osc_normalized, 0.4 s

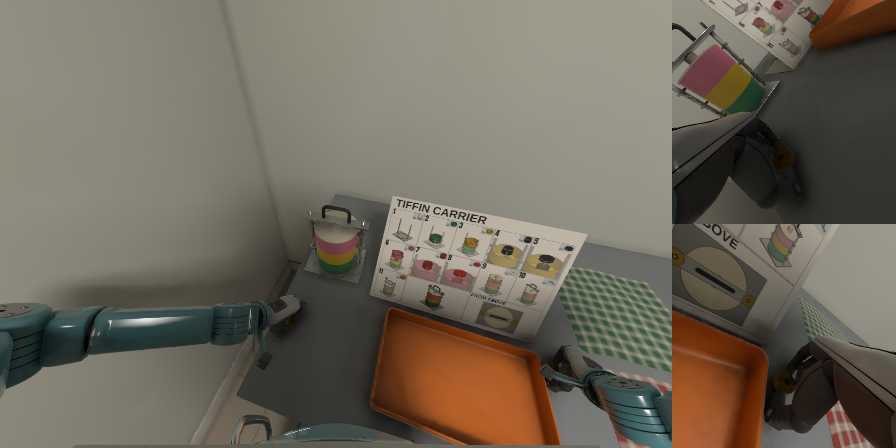R 252 -516 -4, -1 -1 -100, 72 -69 0, 13, tips 17 26 106, 18 65 107, 6 44 71. L 368 124 -4, 0 0 -100, -78 63 0, 13, tips 17 -27 106, 18 -65 107, 6 -44 71. Base. Head 0 46. Camera 134 0 629, 69 0 -72, 0 -100 0

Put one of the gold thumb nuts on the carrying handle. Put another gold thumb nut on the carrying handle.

[0.000, 0.000, -0.005, 0.000, 0.000, 0.000, 0.81, 0.000, 0.000, 0.000, 0.000, 0.000, 0.000, 0.000, 0.000, -0.027, -0.001, 0.001, -0.007, 0.000, 0.000, 0.000, 1.00, -0.006, 0.001, -0.002, 0.000, 0.000, 0.000, 0.000, -0.001, -0.033, 0.000, 0.000, 0.000, 0.000, 0.000]
